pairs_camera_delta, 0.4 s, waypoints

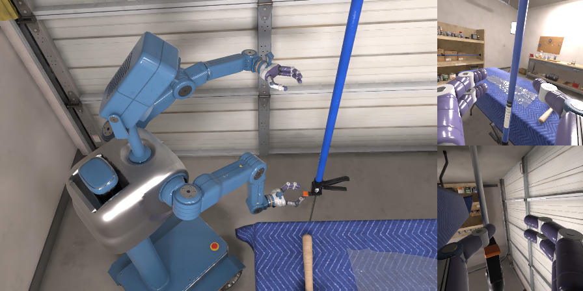R 389 227 1807, 94 -20 27, -32 -76 56, 40, tips 0 -29 146, 12 28 147, -12 28 147. L 280 -241 1446, 65 50 -57, -75 52 -40, 65, tips 0 42 146, 12 -40 147, -12 -40 147. Camera 2216, -9 -61 -78

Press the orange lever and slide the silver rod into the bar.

R: position x=-3 y=+35 z=-14 rotation rx=-1.4 ry=+6.4 rz=+0.2 grip=-1 thumb thumb_x=+0 thumb_y=+0 thumb_z=+0 index index_x=+0 index_y=+0 index_z=-1 middle middle_x=+0 middle_y=+0 middle_z=-1 | L: position x=-3 y=+26 z=-2 rotation rx=-1.2 ry=+7.5 rz=-0.4 grip=+1 thumb thumb_x=+0 thumb_y=+0 thumb_z=+0 index index_x=+0 index_y=+0 index_z=+0 middle middle_x=+0 middle_y=+0 middle_z=+0
